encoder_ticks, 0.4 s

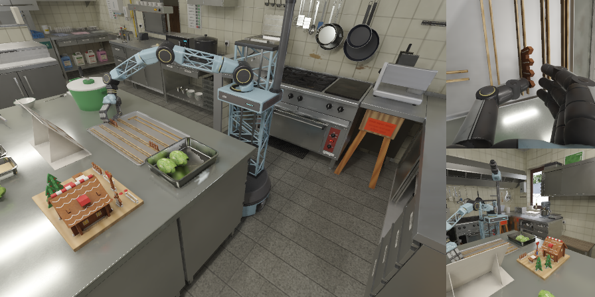R joints 50 72 -10 50 42 68 -69, 685 -648 33, 35 31 -88, 94 -12 33, 21, tips 0 4 166, 30 48 178, 0 48 178, -30 48 178. Torso joints 568. Base. Camera 1345 827 794, -66 -49 -57, -62 79 3
2618,2863,1929,2613,2521,2824,1263,21,0,4,166,30,48,178,0,48,178,-30,48,178,568,0,0,2048

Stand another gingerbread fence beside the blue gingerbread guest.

2618,2863,1929,2614,2521,2824,1263,12,0,4,166,30,49,178,0,39,179,-30,49,178,568,0,0,2048
